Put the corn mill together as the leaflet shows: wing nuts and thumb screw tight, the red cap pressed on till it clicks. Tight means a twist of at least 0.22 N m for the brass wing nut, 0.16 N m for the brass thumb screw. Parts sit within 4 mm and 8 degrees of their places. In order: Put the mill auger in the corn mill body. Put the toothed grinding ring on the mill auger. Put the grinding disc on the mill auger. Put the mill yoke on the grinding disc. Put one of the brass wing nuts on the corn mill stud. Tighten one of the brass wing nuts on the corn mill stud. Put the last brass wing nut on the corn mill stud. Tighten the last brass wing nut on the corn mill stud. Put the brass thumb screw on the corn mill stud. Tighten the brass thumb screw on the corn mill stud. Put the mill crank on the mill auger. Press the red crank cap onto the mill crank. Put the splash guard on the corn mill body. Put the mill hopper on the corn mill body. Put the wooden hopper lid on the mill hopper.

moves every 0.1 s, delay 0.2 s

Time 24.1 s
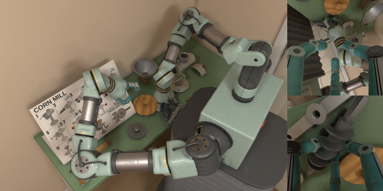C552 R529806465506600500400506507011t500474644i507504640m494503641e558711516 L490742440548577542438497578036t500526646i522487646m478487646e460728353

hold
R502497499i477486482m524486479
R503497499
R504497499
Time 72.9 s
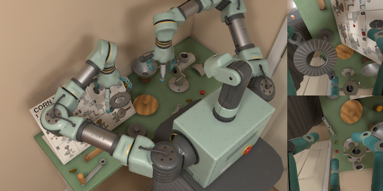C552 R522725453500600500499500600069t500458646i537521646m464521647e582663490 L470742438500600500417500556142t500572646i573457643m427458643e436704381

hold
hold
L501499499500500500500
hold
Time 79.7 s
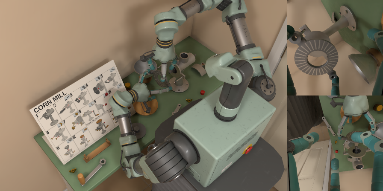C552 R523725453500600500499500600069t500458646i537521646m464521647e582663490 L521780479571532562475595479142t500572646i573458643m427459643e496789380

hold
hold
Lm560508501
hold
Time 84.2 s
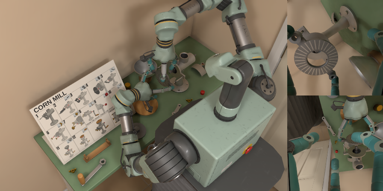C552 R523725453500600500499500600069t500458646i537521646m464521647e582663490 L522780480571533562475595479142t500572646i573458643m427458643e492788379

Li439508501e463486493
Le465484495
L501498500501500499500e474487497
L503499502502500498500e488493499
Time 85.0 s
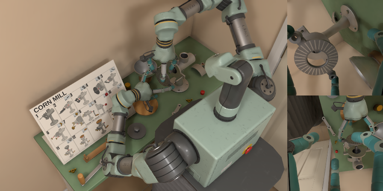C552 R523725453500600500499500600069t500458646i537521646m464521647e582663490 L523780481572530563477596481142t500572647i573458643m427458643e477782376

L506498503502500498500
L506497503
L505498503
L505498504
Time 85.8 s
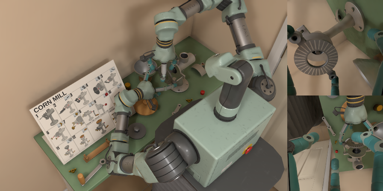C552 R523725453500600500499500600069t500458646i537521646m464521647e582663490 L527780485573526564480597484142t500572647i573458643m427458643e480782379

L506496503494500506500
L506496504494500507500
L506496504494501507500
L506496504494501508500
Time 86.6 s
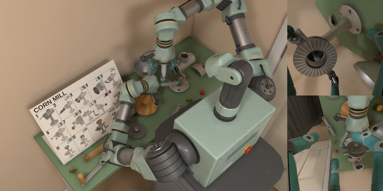C552 R523725453500600500499500600069t500458646i537521646m464521647e582663490 L530779488567545559465589471142t500572647i573458643m427457643e476774389

L506497504498500503500
L506497504498500503500
L506497504
L506497504498500503500
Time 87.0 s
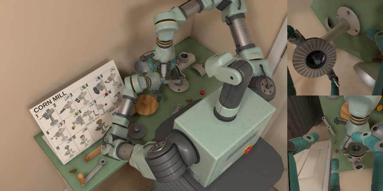C552 R523725453500600500499500600069t500458646i537521646m464521647e582663490 L532779489565551556461586467142t500572647i573458643m427457643e476772393

L507498504498500502500
L506497504498500502500
L504497502m561508500
L501498499500500500500
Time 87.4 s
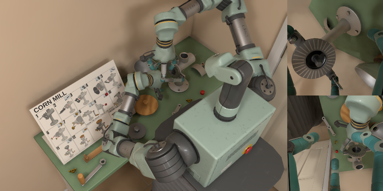C552 R523725453500600500499500600069t500458646i537521646m464521647e582663490 L534779491563555555458584465142t500572647i573458643m427457643e476770395

hold
hold
Lm561508501
hold
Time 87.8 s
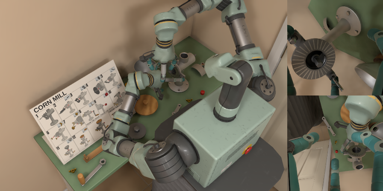C552 R522725453500600500499500600069t500458646i537521646m464521647e582663490 L534779491563555555458584465142t500572647i573458643m427457643e476770395

L501498499500501500500
Lm560508501
hold
hold
hold
Lm560509501
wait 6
Li438507500
hold
hold
hold
hold
Lt500513499i448499507m550502508
Lt500520494i458494505m541496506
Lt500521490i466491503m533493504
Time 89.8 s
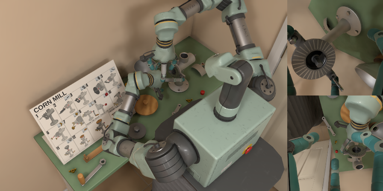C552 R523725453500600500499500600069t500458646i537521646m464521647e582663490 L533779491563555555458584465142t500573647i573458643m427457643e476770395

Lt500514491i468492502m531493503
Lt500507495i470492502m528494503
Li472492502m526494503
Li474492502m525494503
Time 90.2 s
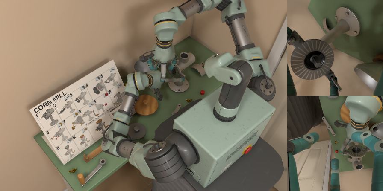C552 R522725453500600500499500600069t500458646i537521646m464521647e582663490 L533779490563555555458584465142t500597637i574452642m426452642e476770395

Li476492502m523494503
Li479494503m521494503
Li482494502m518496503
L502493500501500499500i484495502m516496503
L502494500i486495502m514497503
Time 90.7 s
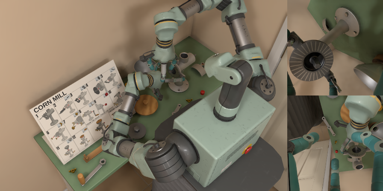C552 R522725453500600500499500600069t500458646i537521646m464521647e582663490 L533780490563555555458583465142t500598636i574450641m426449640e476770395

Li489495502m512497502
Li495499501m507499501
Li500502501m502500501
Li504502500m499500500
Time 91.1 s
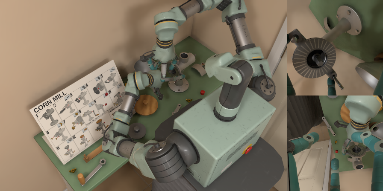C552 R523725453500600500499500600069t500458646i537521646m464521647e582663490 L533778491563554556459584466142t500598636i566443641m431447641e476770395

Li507503499m496501499
Li509503498m494501498
Li509502497m492500497
L496496495i510503497m491500497
L488489488i508504497m492500497
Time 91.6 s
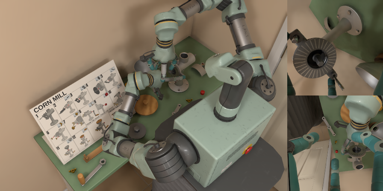C552 R523725453500600500499500600069t500458646i537521646m464521647e582663490 L534778491563554556459584466142t500598636i575447640m426448640e476770395

L479482481499500501500i506503498m494503498
L475478477m496503499
L477479477
L480482480
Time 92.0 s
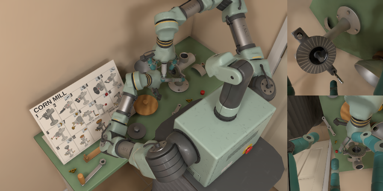C552 R523725453500600500499500600069t500458646i537521646m464521647e582663490 L529775487563555555458584465142t500598636i584451637m417450637e470768392

L487487486
hold
hold
hold
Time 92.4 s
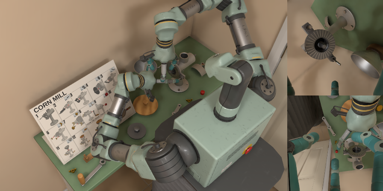C552 R523725453500600500499500600069t500458646i537521646m464521647e582663490 L522769480563555555458584465142t500598636i585451636m416451636e465766388

hold
hold
L500499499
L499499499
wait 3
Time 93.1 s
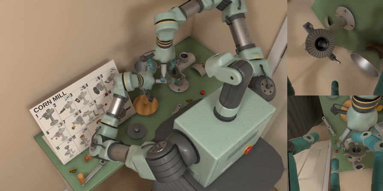C552 R523725453500600500499500600069t500458646i537521646m464521647e582663490 L522769480563555555458584465142t500598636i585451636m416451636e465766388

hold
Lt500497502i498501502m502502502
Lt500492506i493504506m506504506
Lt500487509i489506509m511507509
Lt500487508i489507508m511507508
Lt500492505i492505505m508505505
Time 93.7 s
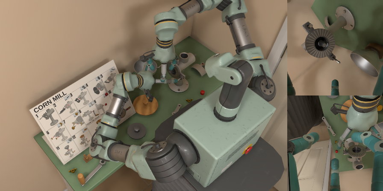C552 R523725453500600500499500600069t500458646i537521646m464521647e582663490 L522769480563555555458584465142t500590642i579454641m421454641e465766388

hold
hold
hold
R509504504 L498500494500503505500t500495500i495503501m505503501
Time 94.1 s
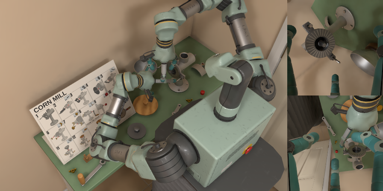C552 R523725453500600500499500600069t500458646i537521646m464521647e582663490 L522769480563555555458584465142t500582647i572459646m428459646e465766388

R519509510 L496501490501505509500t500488499i489506500m511506500
R531516519 L494502486502507512500t500489499i489506500m511506500
R539520524 L495503486502508512500t500491499i491505499m509505499
R545523528 L494503486502508513500t500494500i490506500m510506500
R548525529 L494503486502508513500t500495500i490506500m510506500
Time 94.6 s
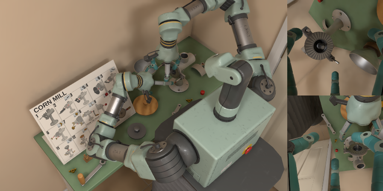C552 R529729457500600500499500600069t500458646i537521646m464521647e592667494 L520770477560560552448579469123t500570646i560465647m440465647e461763387

R548526530 L493502485502508513500t500495500i489506500m511506500
R548526529 L492503484502509513500t500493500i490506500m510506500
R546525529 L493502484501510513500t500492500i490506500m510506500
R545524528 L492503485501510512500t500491500i490506500m510506500
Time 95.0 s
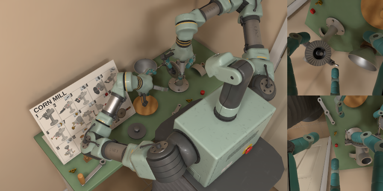C552 R546738468499600500499500600069t500458646i537521646m464521647e612675498 L517772472555568548433570477099t500563646i548472647m452472647e456758386

R540521524 L493502485501510512500t500491500i490506500m510506500
R533517520 L493504485501510512500t500491500i490506500m510506500
R523511513 L493503485501510512500t500491500i490506500m511506500
R514507508 L493503485500510512500t500488500i489506500m511506500
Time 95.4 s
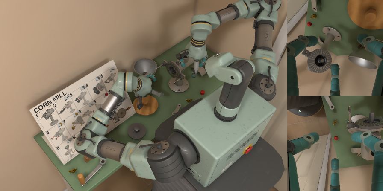C552 R562747478499600499499501600069t500458646i537521646m464521647e631683497 L515773467549576543421559487073t500551646i536480647m464479647e451752385

R507502503 L492503485500510511500t500488500i495502500m505503500
L492503485500510511500t500488500i495502500m505503500
L492503484500511511500t500488500i497502500
L493502485500511511500t500497499i494504498m506504498
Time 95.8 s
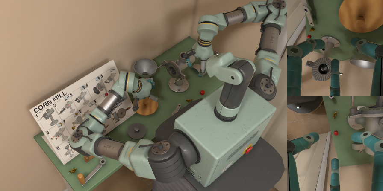C552 R567750481500600500499500600069t500458646i537521646m464521647e636686496 L512775462543582538412547497048t500537647i526485647m474485647e448747385

L493503485499512511500t500489496i482511492m517510492
L493503485499512511500t500497499i497502499m503502499
L493503485499512511500t500490497i491505496m509505496
L493503485499511510500t500502502i509494504m491494504
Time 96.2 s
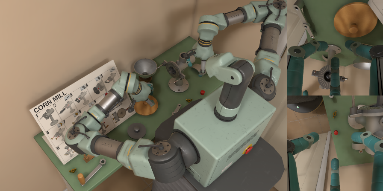C552 R567750481500600500499500600069t500458646i537521646m464521647e636686496 L509777457536588532407535510023t500525644i514492643m486492643e445741385

L493503485498511510500
L492503485498512509500
L492503485498512509500t500502501i504498501
L492504485498513509500
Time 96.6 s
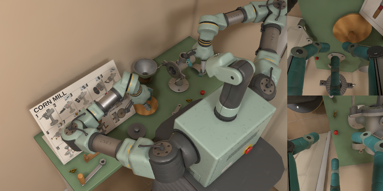C552 R567750481500600500499500600069t500458646i537521646m464521647e636686496 L506778452529592526405523523033t500525646i520488646m480488646e443736385

L493503485497513509500
L493503485497513509500
L493503485497512509500
L493503485497512509500
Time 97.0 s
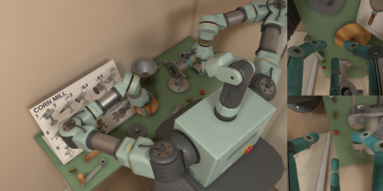C552 R567750481500600500499500600069t500458646i537521646m464521647e636686496 L503780447522596519408513537037t500527646i523487646m478487646e442731386

L493503485496512508500
L493503485496513508500
L493504485496513508500
L493504485496513508500
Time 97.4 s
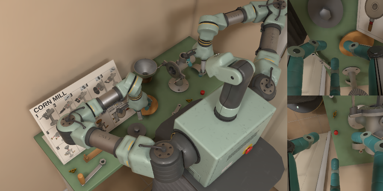C552 R567750481500600500499500600069t500458646i537521646m464521647e636686496 L500782442514598513414506550037t500527646i523487646m478487646e441726387

L494504486496513507500
L494504487495513507500
L494506487495513507500
L495509489495511506500
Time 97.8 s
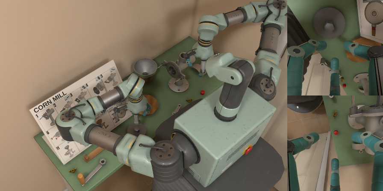C552 R567750481500600500499500600069t500458646i537521646m464521647e636686496 L498784437506600506423501564037t500527646i523487646m478487646e441722388

L496515491497508504500
L497519493
L498516494
hold
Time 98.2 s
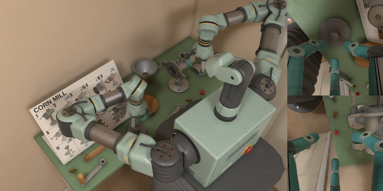C552 R567750481500600500499500600069t500458646i537521646m464521647e636686496 L496788434500600500432499573037t500527646i523487646m478487646e442722389

hold
hold
L501508500500501500500
L501517501500502500500
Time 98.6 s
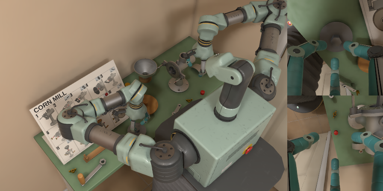C552 R567750481500600500499500600069t500458646i537521646m464521647e636686496 L495791433500600500432499573037t500527646i523487646m478487646e442724389

L501524501
L501523501
L500521500
L501518499
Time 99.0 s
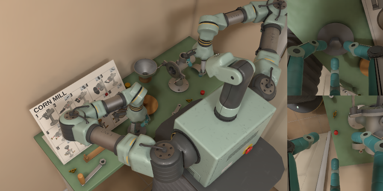C552 R567750481500600500499500600069t500458646i537521646m464521647e636686496 L496798434500600500433500574037t500527646i523487646m478487646e443728389

R500499498 L500511498
L500505498
hold
hold
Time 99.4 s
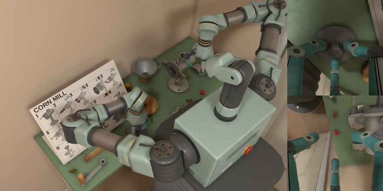C552 R567750481500600500499500600069t500458646i537521646m464521647e636686496 L496804434500600500433500574037t500527646i523487646m478487646e444731389

hold
Lt500495500i496502500m504503500
hold
Lt500495500i496503500m504503500
Lt500495500i496503500m504502500
Lt500495500i496503500m504502500
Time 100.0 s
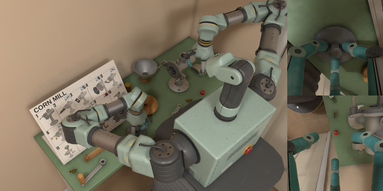C552 R567750481500600500499500600069t500458646i537521646m464521647e636686496 L496804434500600500433499574029t500522646i520488646m481489647e444731389

Lt500495500i496502500m504502500
Lt500501500i498501500m504503500
Lt500494498i493504497m507504497
Lt500483491i479512487m520512487
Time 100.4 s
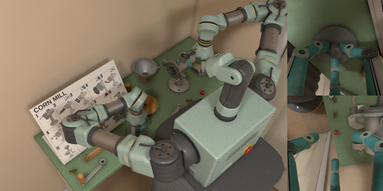C552 R567750481500600500499500600069t500458646i537521646m464521647e636686496 L496804434500600500433499574022t500519647i517490647m484491647e444731389

Lt500478488i474515482m525514482
hold
hold
L500487499
L500477499
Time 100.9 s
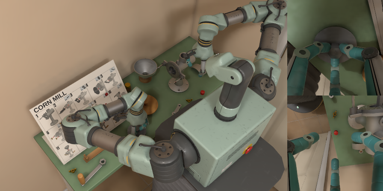C552 R567750481500600500499500600069t500458646i537521646m464521647e636686496 L496804434500600500433499574018t500517646i515491646m486492646e444732389

L500467499t500479488i474515482m525515482
L501464499500501499500t500476486i471517478m528517478
L501459500502501498500t500474484i469519475m531518475
L501453501504502496500t500473483i467520473m532519473
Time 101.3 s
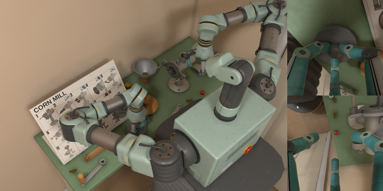C552 R567750481500600500499500600069t500458646i537521646m464521647e636686496 L496795434500600500433500575018t500517646i515491646m486492646e442726389

L502445503506503494500
L503438504507504492500
L503433504508504491500
L503432504508504491500
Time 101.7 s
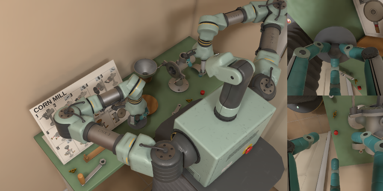C552 R567750481500600500499500600069t500458646i537521646m464521647e636686496 L497777435506600506436499577017t500517646i515491646m486492646e439717386

L503432504509504491500
L504433506509504491500
L507435510510504491500
L510439516511504490500
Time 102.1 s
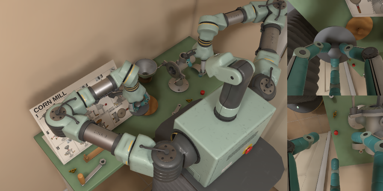C552 R567750481500600500499500600069t500458646i537521646m464521647e636686496 L498754437518597516440498580017t500517646i515491646m486492646e437707381

L514449522513506488500
L517460527516507486500
L519473530519507484500
L520482533522507483500
